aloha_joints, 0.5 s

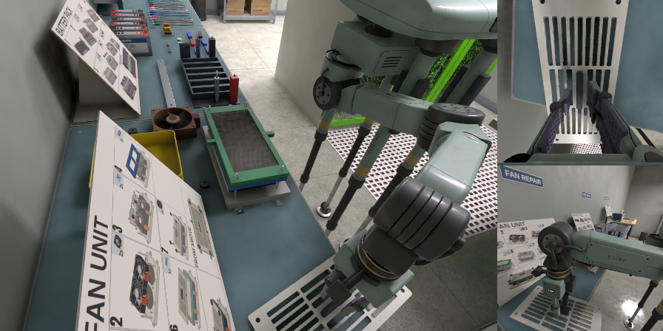R joints -98 106 87 71 76 98 10, 518 531 41, 0 0 -100, 26 -96 0, 27. Torso joints 566. Base. Camera 769 623 513, -29 -65 -70, -94 31 9
[-1.715, 1.853, 1.513, 1.241, 1.319, 1.709, 0.181, 0.23, 0.566, 0.000, 0.000, 0.000]

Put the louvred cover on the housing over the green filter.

[-1.721, 1.838, 1.522, 1.259, 1.329, 1.691, 0.173, 0.23, 0.566, 0.000, 0.000, 0.000]
